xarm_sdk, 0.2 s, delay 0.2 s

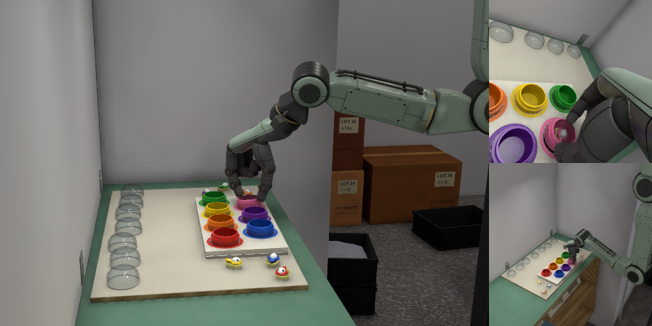R 452 -219 60, 0 0 -100, 57 -82 0, 20, tips 19 28 148, 20 81 150, 8 52 86, -13 48 76. Base. Camera 906 919 464, -35 -90 -27, -93 36 1
arm.set_servo_cartesian([452.1, -218.8, 59.5, 179.9, 0.2, 34.9])
arm.set_gripper_position(144)
arm.move_thumb(19.1, 27.9, 148.4)
arm.move_index(20.2, 81.0, 149.9)
arm.move_middle(7.8, 52.0, 85.9)
arm.move_ring(-13.4, 48.4, 76.0)
base.move(0.0, 0.0, 0.0)

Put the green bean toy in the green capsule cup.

arm.set_servo_cartesian([452.0, -218.8, 63.2, 179.9, 0.2, 34.9])
arm.set_gripper_position(136)
arm.move_thumb(19.1, 29.4, 148.4)
arm.move_index(19.7, 82.6, 150.0)
arm.move_middle(7.8, 52.0, 88.4)
arm.move_ring(-13.4, 48.4, 78.5)
